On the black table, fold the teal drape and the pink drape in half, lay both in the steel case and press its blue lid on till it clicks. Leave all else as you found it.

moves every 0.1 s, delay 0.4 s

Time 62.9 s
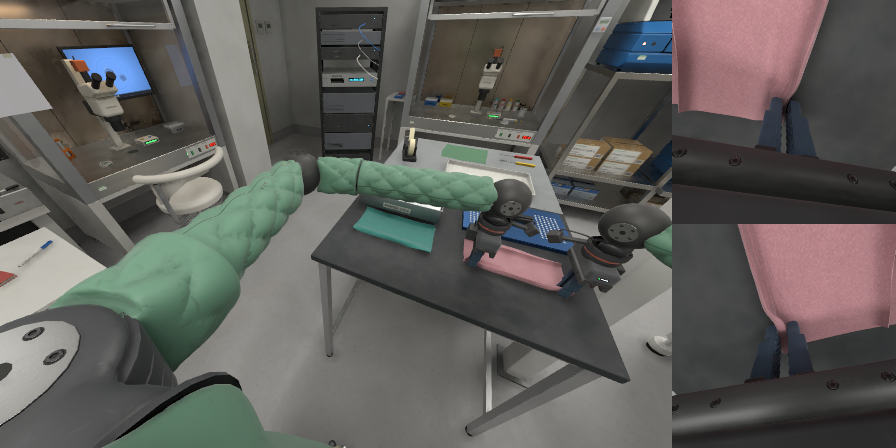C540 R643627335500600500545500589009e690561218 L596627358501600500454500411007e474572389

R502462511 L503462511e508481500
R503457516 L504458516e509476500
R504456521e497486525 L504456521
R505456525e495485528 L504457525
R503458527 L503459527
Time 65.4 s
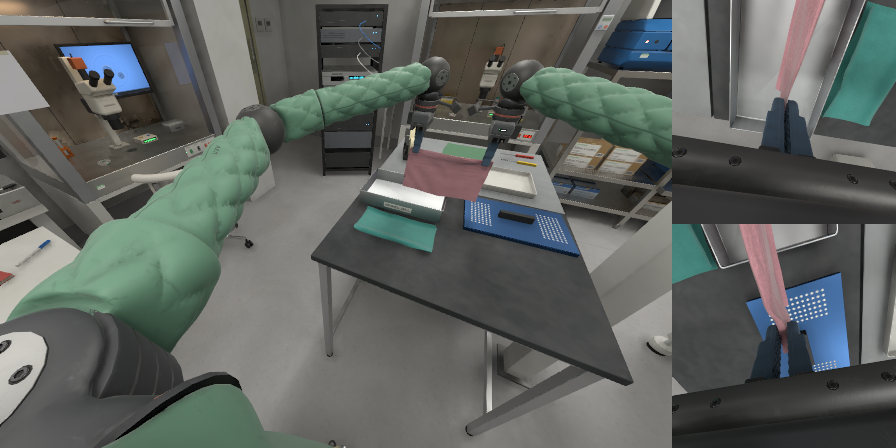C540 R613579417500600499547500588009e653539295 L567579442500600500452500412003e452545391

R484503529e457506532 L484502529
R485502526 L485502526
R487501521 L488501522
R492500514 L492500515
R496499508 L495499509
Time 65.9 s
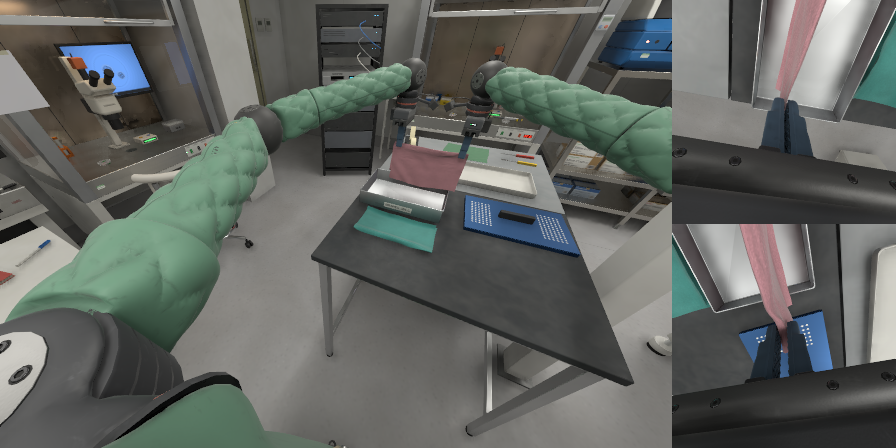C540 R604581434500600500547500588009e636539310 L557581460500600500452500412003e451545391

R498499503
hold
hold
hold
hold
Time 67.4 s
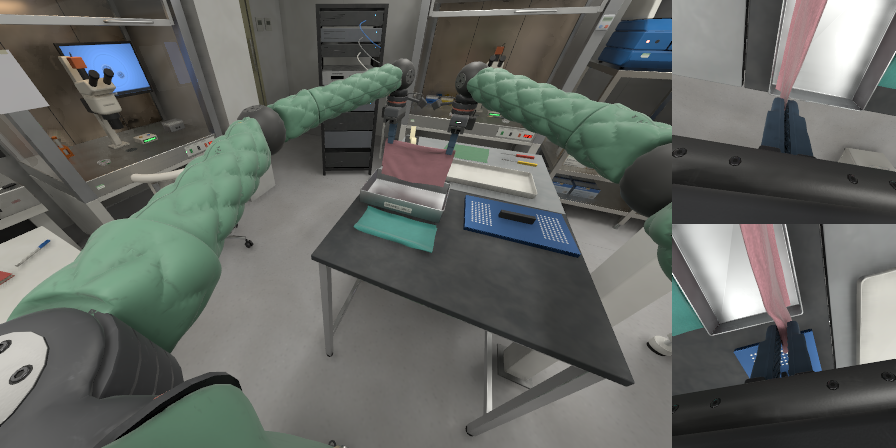C540 R599582444500600500547500588009e623539318 L552583469500600500452500412003e453545391

hold
hold
R500504498 L500503497500499500500
R500511497500499500500 L498511495
R499522495500498500500 L496521492500498500500
R496530492500498500500e499520502 L494528488500498500500e497517500
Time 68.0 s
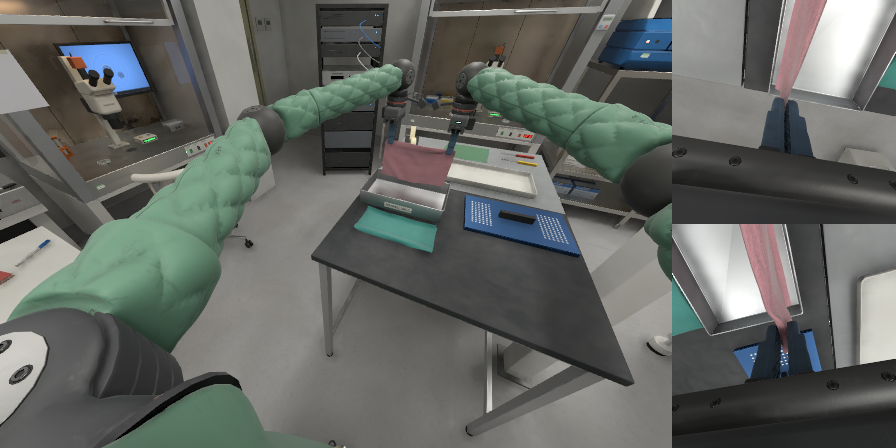C540 R599583444500600500547500588009e623539318 L552583469500600500452500412003e453545391

R494533486 L493532484
R492532481 L491532480500499500500
R490530478 L489530477
R488528475 L488529475
R488528474e511519493 L488527474e486518499
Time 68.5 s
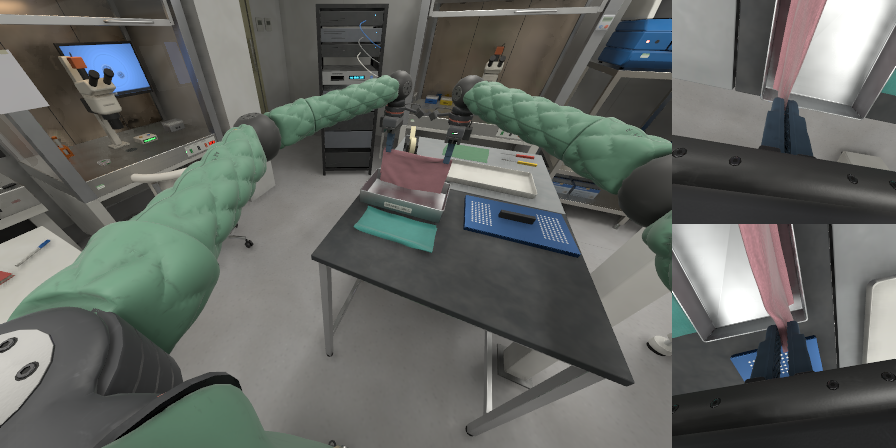C540 R598592442500600500546500589009e626544317 L551592466500600500454500411003e448550391

R488526474e509517493 L488526474e485516498
R488524475e508518494 L488524476e488517498
R490523477e506519495 L489523478e490516498
R491520480e504516496 L491520480
R492517483 L493517482
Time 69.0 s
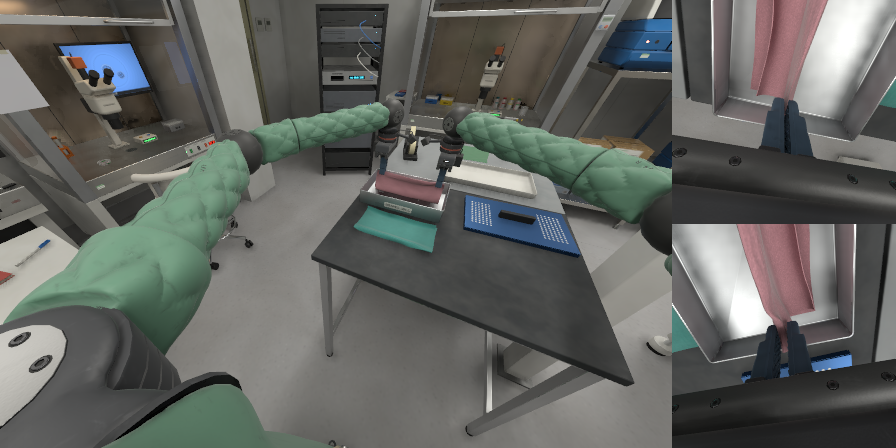C540 R593608432501600500545499589009e636553311 L546608456500600500455500411003e435559390

R494511487 L494512487
R496506491500500501521 L497506492500500500527
R499502495 L498502496
hold
hold
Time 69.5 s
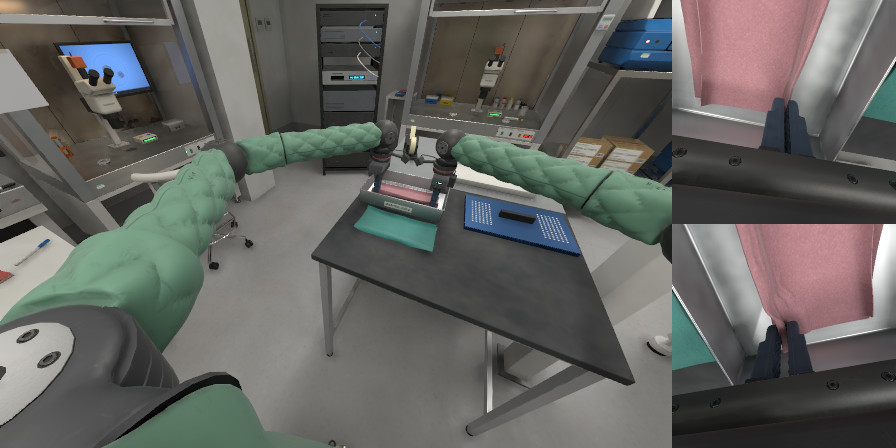C540 R587622420501600500545500589009e643559306 L539622443500600500455500411003e424565389

L501498499
R500498499
hold
hold
hold
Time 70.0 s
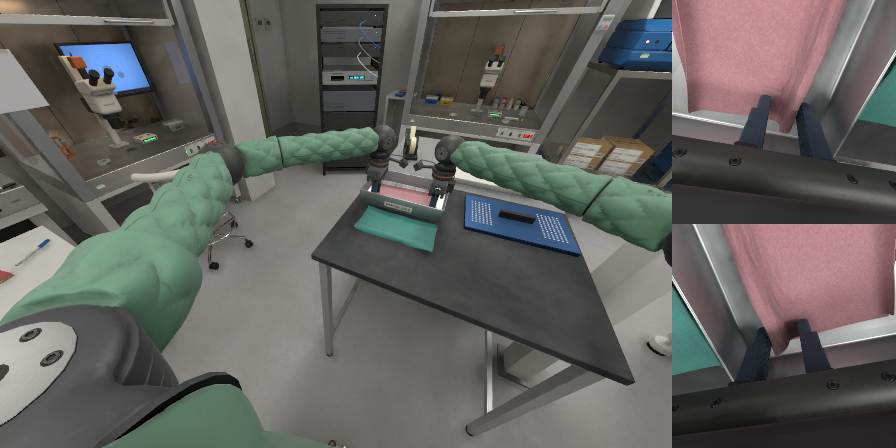C540 R586624418500600500545500589030e644560305 L538624441500600500455500411030e423566389

R500494499 L500494499
R500487499 L500487498
R500477498 L500477498
R500470497 L500470498
R498467493e497487503 L498466493e503487501
R495469486 L495468486500501500500
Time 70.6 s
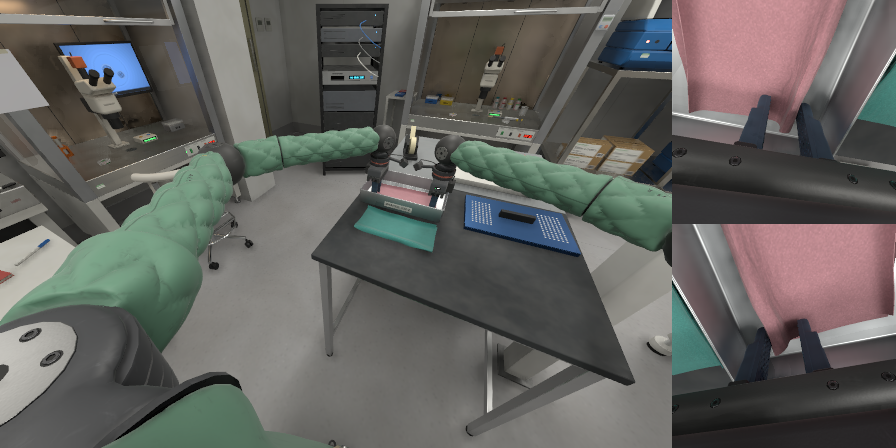C540 R586623418500600500545500589030e644560305 L538623441500600500455500411030e423566389

R491475477500501500500 L491475478
R486485468 L488484469500501500500
R484494463500501500500 L486494463500501500500
R483502459500501500504e512504489 L484502460500502500505e481505495
R482509458e512507489 L484509459e480506494
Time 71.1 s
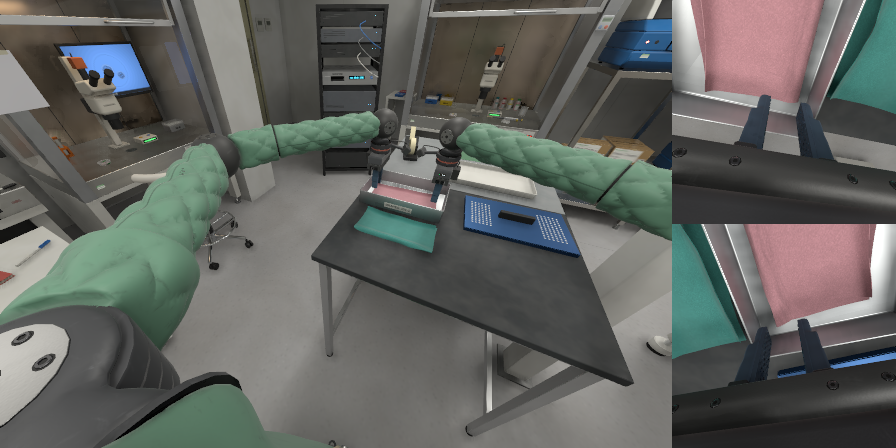C540 R585610415500600500545500589030e646553303 L537610438500600500455500411030e420560388

R482513458499500500507e510511490 L484513459499500501508e481508494
R483516460e509514490 L485516460
R484517461499501501503e507514492 L485516462
R485516464e506512492 L486515464e493509496
R487513469500500500500 L488513469e488510495
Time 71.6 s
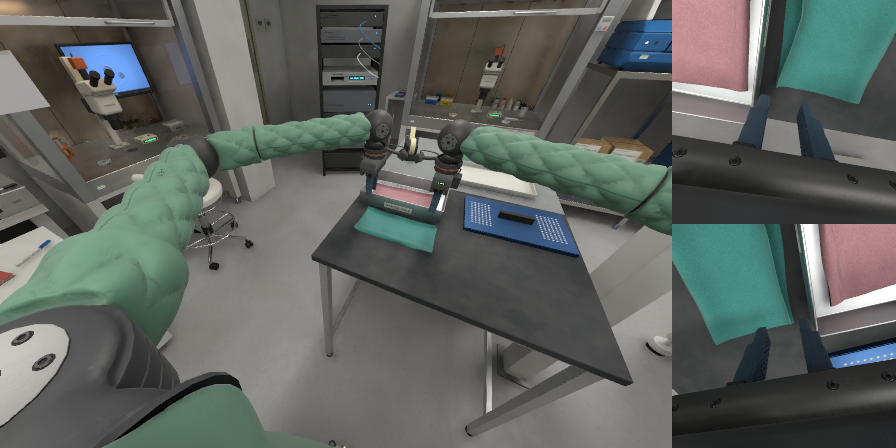C540 R576608395500600501547499588034e654553295 L529608419501600501453501412035e407560385

R490508477 L491508477
R495505486 L494505486500500500503
R498502493 L498502493
hold
L501498499
